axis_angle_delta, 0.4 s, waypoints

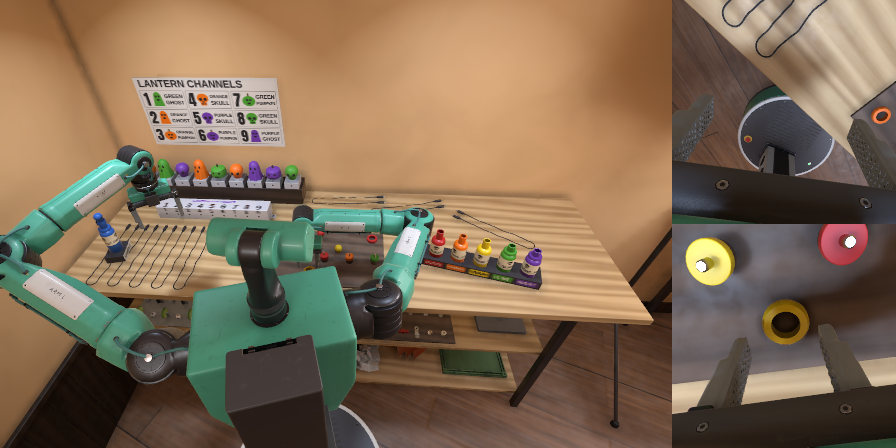R 483 -127 58, -1 0 -100, -27 -96 0, 56. L 557 309 303, 0 0 -100, 29 -96 0, 110. Base. Camera -415 -48 1010, 74 -15 -65, -22 -97 -2

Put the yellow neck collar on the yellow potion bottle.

right position: 0.1 -0.2 -3.6
left position: 0.0 0.0 0.0
base: 0.0 0.0 0.0
